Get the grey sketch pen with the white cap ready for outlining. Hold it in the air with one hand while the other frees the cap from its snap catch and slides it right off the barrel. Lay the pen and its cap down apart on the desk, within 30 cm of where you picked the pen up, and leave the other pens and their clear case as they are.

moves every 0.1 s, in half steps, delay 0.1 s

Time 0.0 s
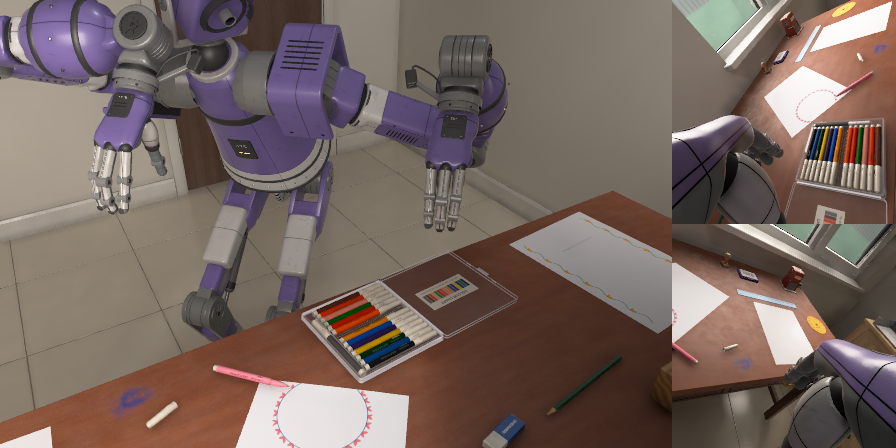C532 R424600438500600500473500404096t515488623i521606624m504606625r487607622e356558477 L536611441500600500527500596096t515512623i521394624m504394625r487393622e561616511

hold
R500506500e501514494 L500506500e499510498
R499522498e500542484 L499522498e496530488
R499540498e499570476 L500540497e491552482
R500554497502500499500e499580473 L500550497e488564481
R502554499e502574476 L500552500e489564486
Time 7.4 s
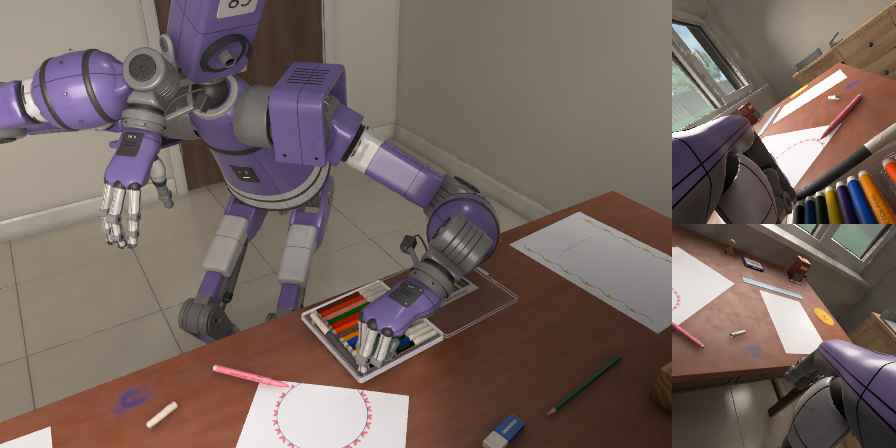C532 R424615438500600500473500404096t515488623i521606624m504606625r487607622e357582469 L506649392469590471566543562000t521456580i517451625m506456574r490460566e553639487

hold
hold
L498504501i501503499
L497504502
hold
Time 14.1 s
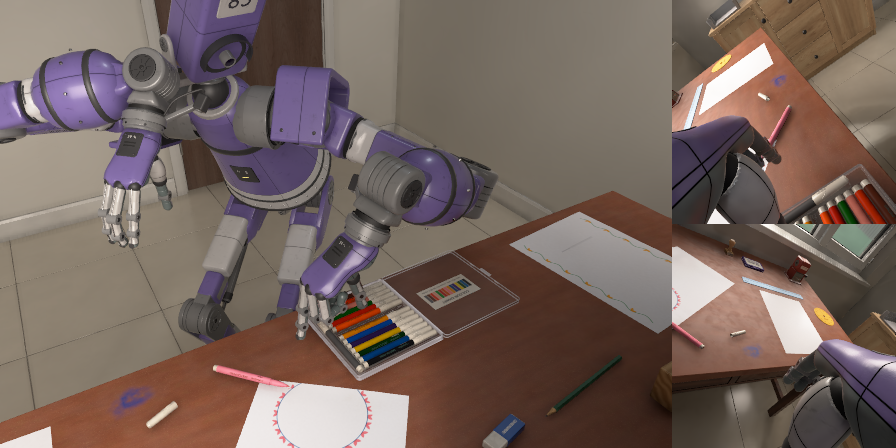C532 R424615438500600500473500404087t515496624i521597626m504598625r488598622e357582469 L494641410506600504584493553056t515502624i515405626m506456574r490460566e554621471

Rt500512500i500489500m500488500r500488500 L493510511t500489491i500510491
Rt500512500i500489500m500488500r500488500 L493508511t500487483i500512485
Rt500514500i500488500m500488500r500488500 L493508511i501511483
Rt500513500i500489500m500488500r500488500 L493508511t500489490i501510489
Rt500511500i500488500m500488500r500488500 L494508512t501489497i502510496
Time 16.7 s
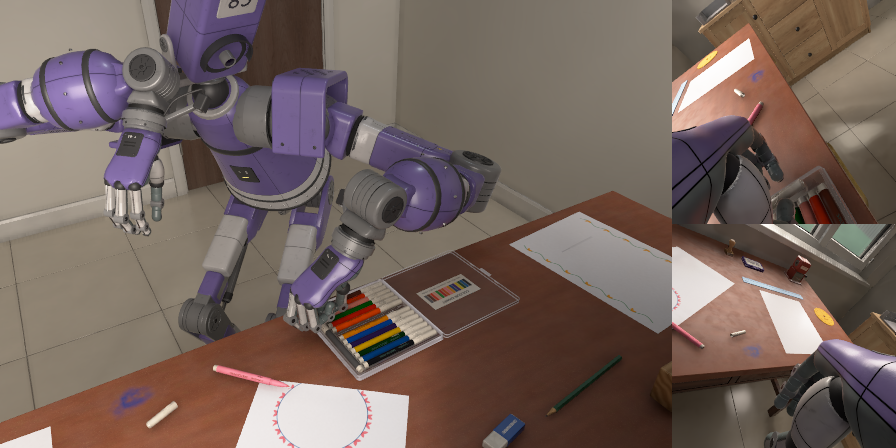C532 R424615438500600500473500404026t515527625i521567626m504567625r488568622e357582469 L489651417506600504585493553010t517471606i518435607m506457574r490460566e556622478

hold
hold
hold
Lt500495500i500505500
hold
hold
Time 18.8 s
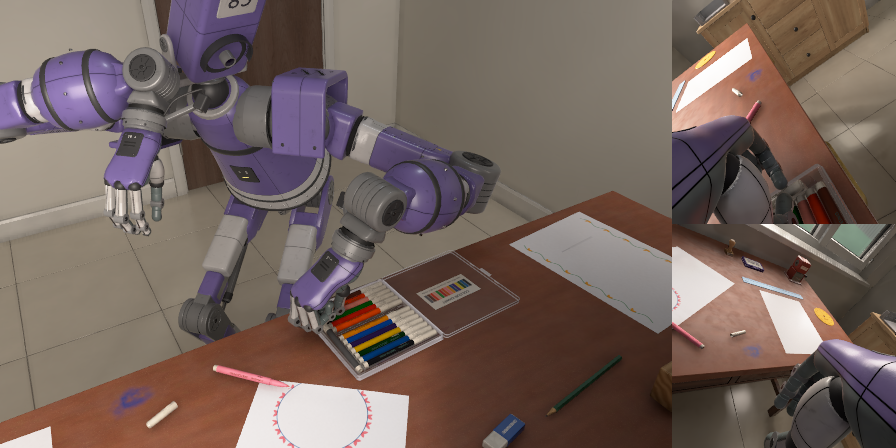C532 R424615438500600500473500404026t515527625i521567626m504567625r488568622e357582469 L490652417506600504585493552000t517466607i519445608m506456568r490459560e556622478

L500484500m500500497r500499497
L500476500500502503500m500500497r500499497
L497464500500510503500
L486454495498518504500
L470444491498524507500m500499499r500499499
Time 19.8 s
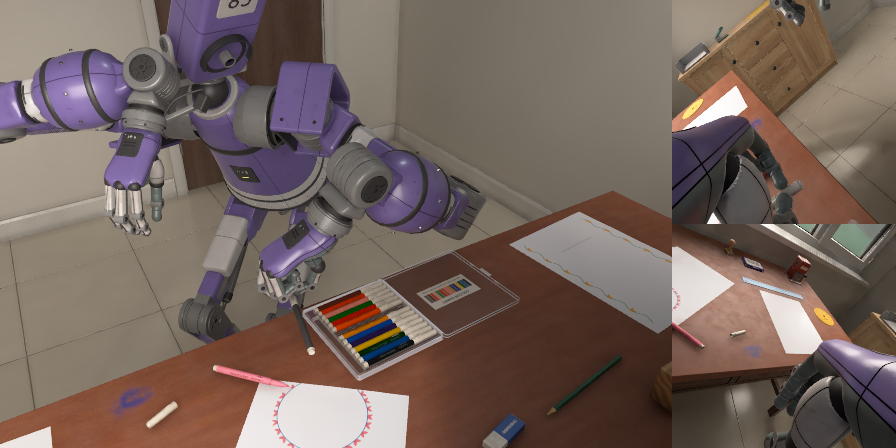C532 R424615438500600500473500404026t515527625i521567626m504567625r488568622e357582469 L477635414501600501595499530000t517465607i519445608m507455563r490457556e545626461

hold
L497500500
hold
hold
hold
L500500500e508486504
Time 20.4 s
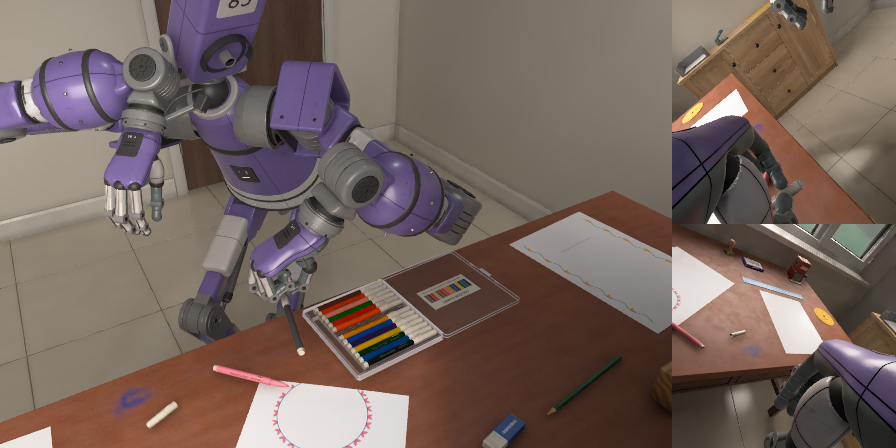C532 R424615438500600500473500404026t515527625i521567626m504567625r488568622e357582469 L476635413500600500595500530000t517465607i519445608m507455563r490457556e544627460

Le520464510
Le530446515
Le527444515
Le520452512
Le517456512
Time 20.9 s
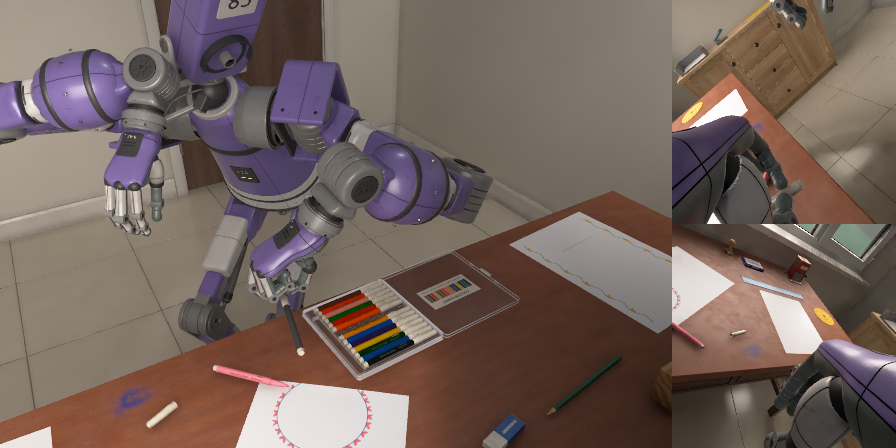C532 R424615438500600500473500404026t515527625i521567626m504567625r488568622e357582469 L476635413501600500595499530000t517465607i519445608m507455563r490457556e549615463

Le514460512
Le510466510
Le505470506
Le504472505
Le504472505
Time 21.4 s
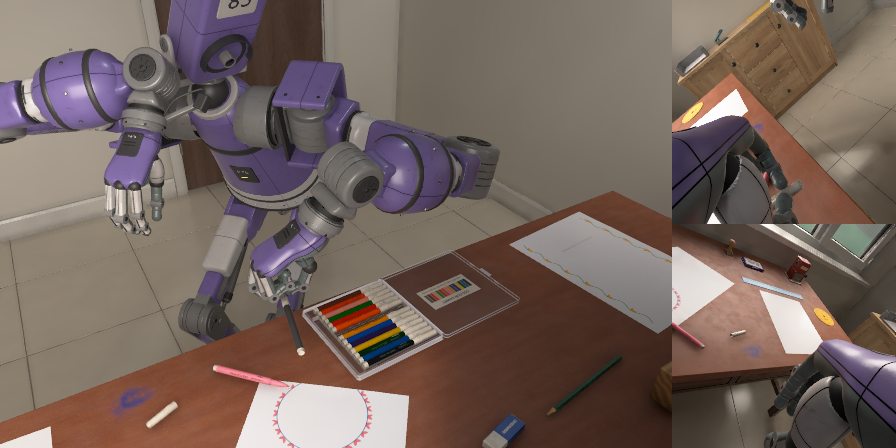C532 R424615438500600500473500404026t515527625i521567626m504567625r488568622e357582469 L476635413500600501595499530000t517465607i519445608m507455563r490457556e552607465

Le504474505
Le504476505
Le502480503
Le502480503
Le502480503
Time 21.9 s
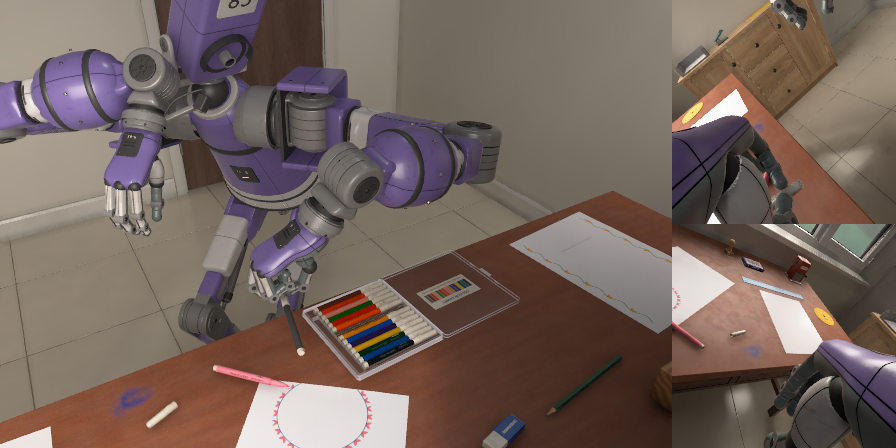C532 R424615438500600500473500404026t515527625i521567626m504567625r488568622e357582469 L476635413500600501595500530000t517465607i519445608m507455563r490457556e553601466

hold
hold
hold
hold
hold
R510500490500496500500e504488502 L502500499497512500500
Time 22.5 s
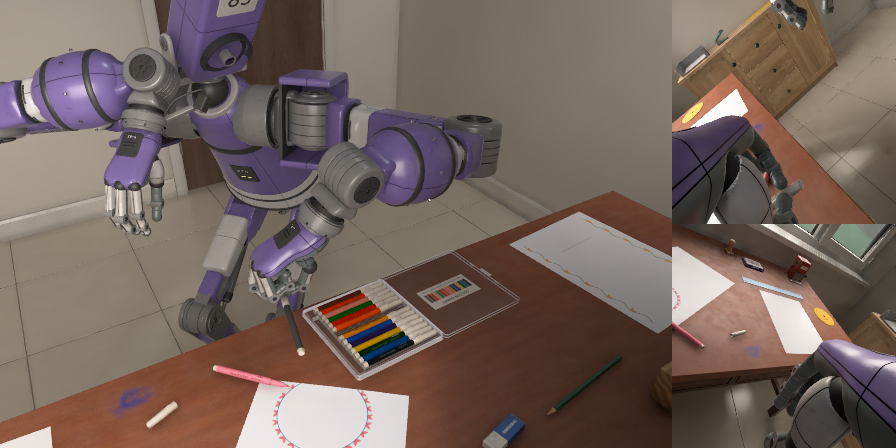C532 R424615438500600500473500404026t515527625i521567626m504567625r488568622e357582469 L476635413500600500595500530000t517465607i519445608m507455563r490457556e553599467

R522500480501490502500e511476501 L503500498494526499500
R534500469501486502500e522480496 L505502496492540499500
R542500462500484503500e530492487 L506502495489548499500
R545504457500482503500 L506504495489552499500
R547502456500480500500 L506500495488552501500
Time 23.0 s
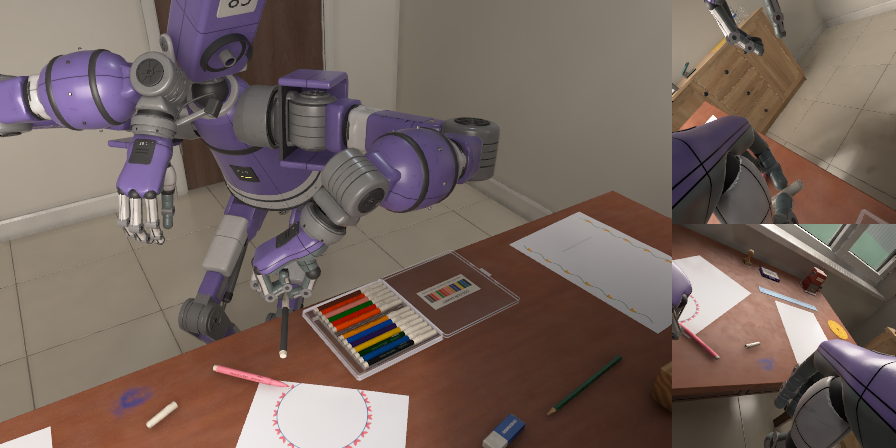C532 R432615430498600500485500401026t515527625i521567626m504567625r488568622e363579467 L477635412500600492600500495000t517465607i519445608m507455563r490457556e551599464

R546506459500480500500 L508502497490552503500
R546508459498482501500 L506502495491552502500
R548508457498482501500 L508502494493554501500
R545508457498482501500 L506502495496552501500
R544512458500480503500 L506502495497552502500
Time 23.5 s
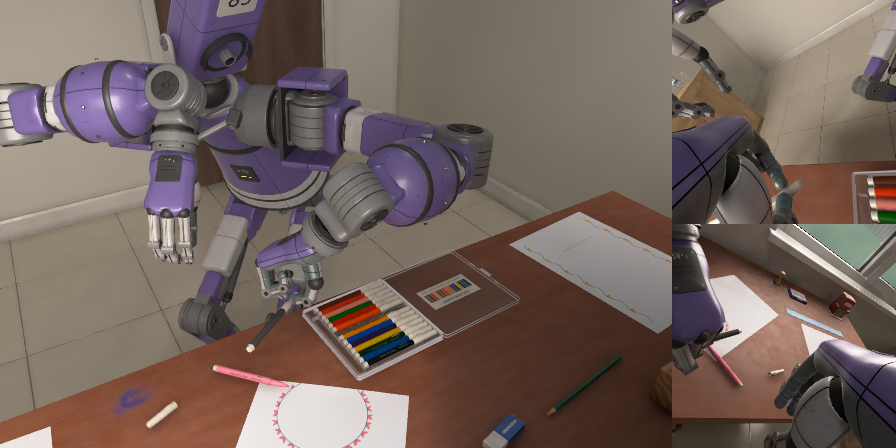C532 R444617419497600500502500400026t515527625i521567626m504567625r488568622e373581462 L479636411492599487587500450000t517465607i519445608m507455563r490457556e546600458

R545514460500480503500 L508502494498552501500e470494468
R545516460498482501500 L507504492500552500500e466492466
R543518461498482501500 L507502492499552498500
R545522460498482501500e537504492 L507502492500554497500
R543522461498482501500e539498495 L507502492500554497500
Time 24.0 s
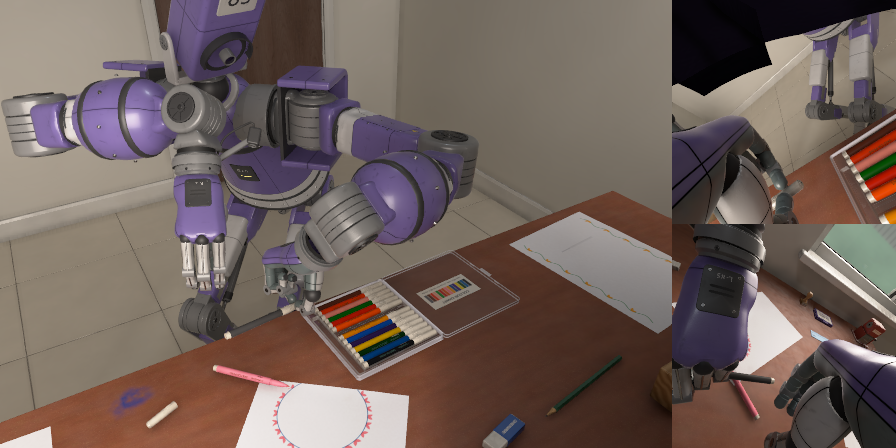C532 R456621408494600500519501402026t515527625i521567626m504567625r488568622e384583459 L480636409486599492554500416000t517465607i519445608m507455563r490457556e537599449

R537520466500488500500e533504497 L506502495502546496500
R531520471499492498500 L505502496502540496500
R522516480 L505502493500528497500
R516512485 L505502493500518497500
R509506493 L505502496500508500500
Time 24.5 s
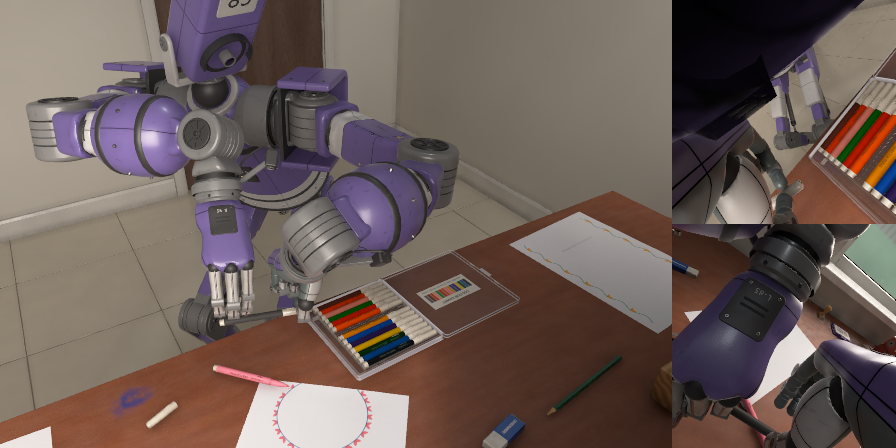C532 R463626402494600499525500403026t515527625i521567626m504567625r488568622e391585458 L482637408486599497526501403000t517465607i519445608m507455563r490457556e530599443

hold
L500500500499500498500
hold
hold
R500508500 Lt500493496i501505498
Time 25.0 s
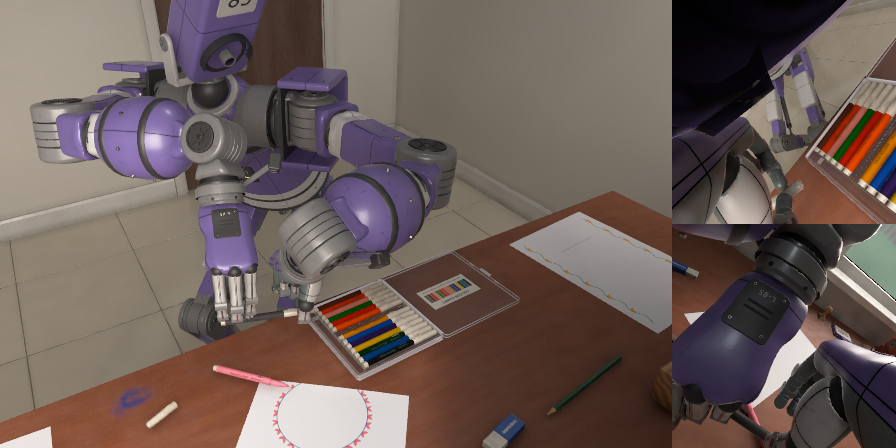C532 R464626401494600499525500403026t515527625i521567626m504567625r488568622e392585458 L482637408487599497525500403000t517465607i519445608m507455563r490457556e530599443

R500514503502502499500
R500518503
R498518501500502497500
R500524500
R498526501
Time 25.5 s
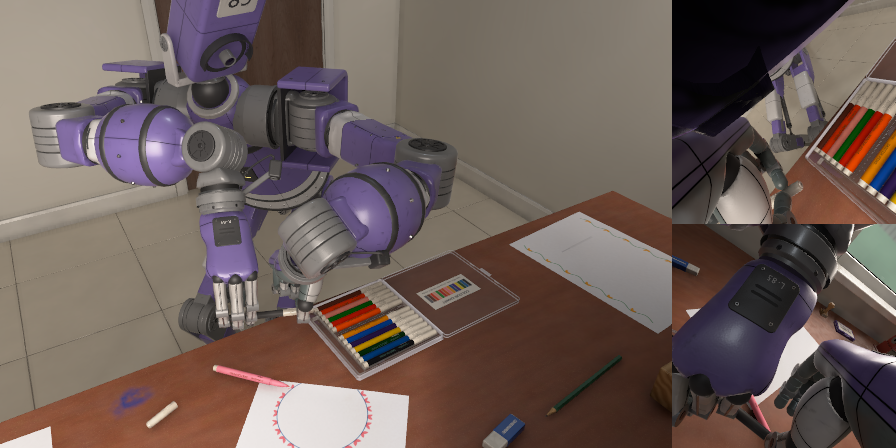C532 R464630402496600499524500403026t515527625i521567626m504567625r488568622e391588458 L482637408487599497525500403000t516465606i519445609m507455563r490457556e530599443

R500522500
R500514500
R500508500
hold
Li501506496
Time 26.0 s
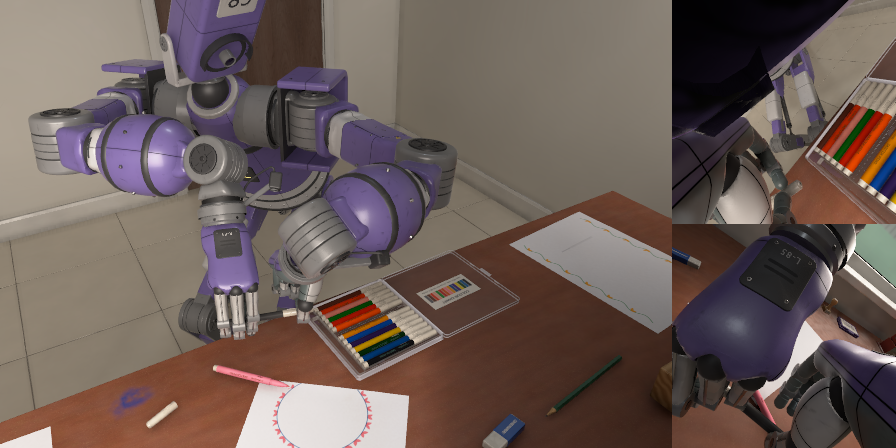C532 R463634402496600499524500403026t515527625i521567626m504567625r488568622e390589457 L482637408487599497525500403000t517464606i519445609m507455563r490457556e530599443

hold
Rt500504500i500496500m500498500r500497500
Rt500506500i500494500m500495500r500495500
Ri500494500r500495500
Rt500505500i500494500m500495500r500495500
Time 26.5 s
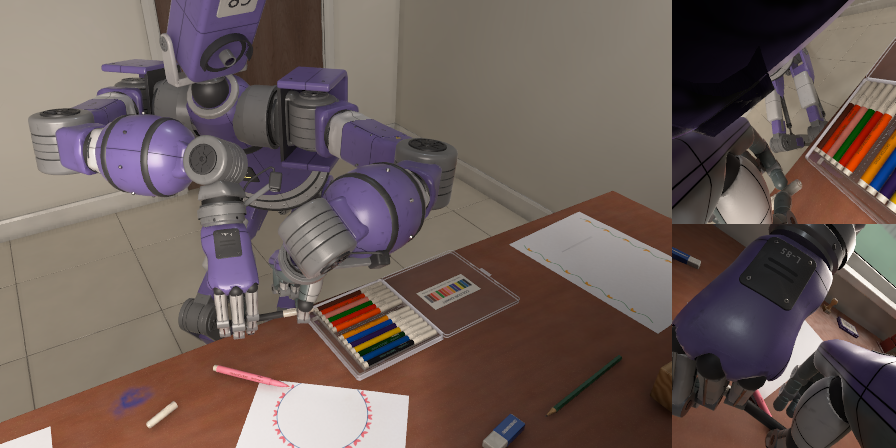C532 R463634402496600499524500403017t515531625i521562626m504563625r488564622e390589457 L482637408487599497525500403000t517465606i518444609m507455563r490457556e530599443

Rt500505500i500494500m500495500r500495500
Rt500505500i500493500m500495500r500495500
Rt500505500i500493500m500495500r500495500
Rt500501499i500497499m500495500r500495500
Ri500499499m500495500r500495500
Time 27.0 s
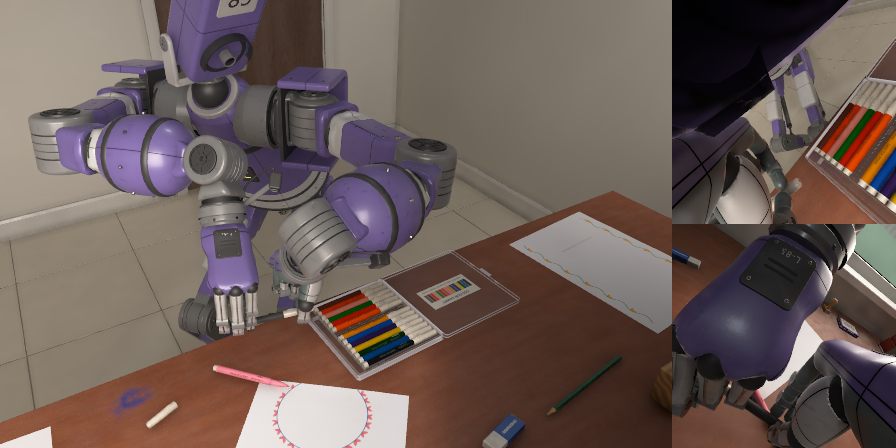C532 R463634402496600499524500403006t515535625i521555627m504556625r488556622e390589457 L482637408487599497525500403000t517465606i518444609m507455563r490457556e530599443

Rm500495500r500495500
Rt500504499i500496499m500500499r500494500
Rt501509498i500494498m500500499
Rt501510498
Rm500499500
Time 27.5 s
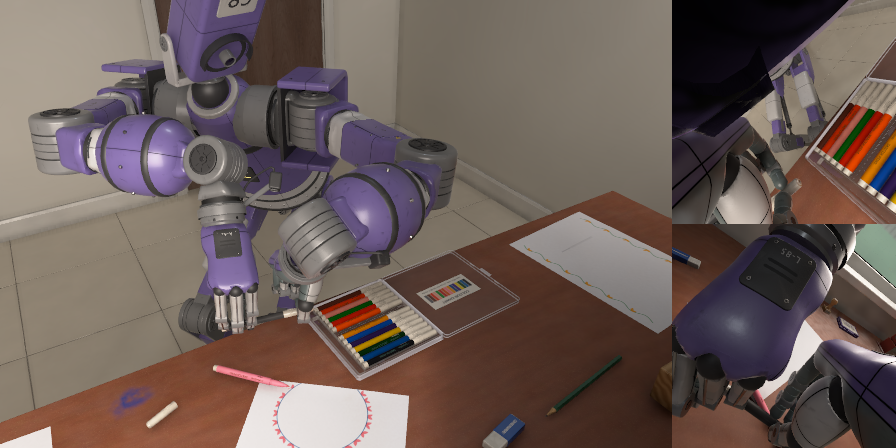C532 R463634402496600499524500403004t515536624i522554626m504554625r487549622e390589457 L482637408487599497525500403000t517465606i518444609m507455563r490457556e530599443

Ri499494498r500498499 Lt501495498i501507495
Rr500501499
Rt500505498i499496499m500499499r500501499
Rt501506498i499495499m500498499
hold
